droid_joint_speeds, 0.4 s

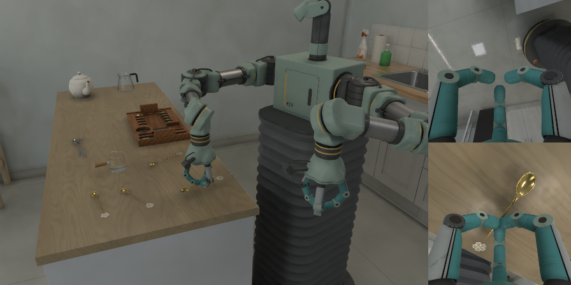R joints 91 7 -96 75 -120 103 -53, 546 15 994, 0 0 -100, -3 -100 0, 0, tips 0 -9 132, 7 4 132, -7 4 132. L joints 90 67 -76 103 -133 129 -100, 450 408 1081, 0 0 -100, 0 -100 0, 17, tips 0 16 133, 14 -8 133, -14 -8 133. Torso joints 427. Base. Camera 1084 877 1598, -51 -75 -41, -82 57 -1

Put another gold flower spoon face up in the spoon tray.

[0.22, 0.45, 0.02, 0.47, 0.10, 0.12, -0.01, 1.00, 0.000, 0.000, 0.000, 0.000, 0.000, 0.000, 0.000, 0.000, 0.000, 0.00, -0.01, 0.00, 0.00, 0.00, 0.00, 0.00, 0.88, 0.000, 0.000, 0.000, 0.000, 0.000, 0.000, 0.000, 0.000, 0.000, 0.000, 0.000, 0.000, 0.000]
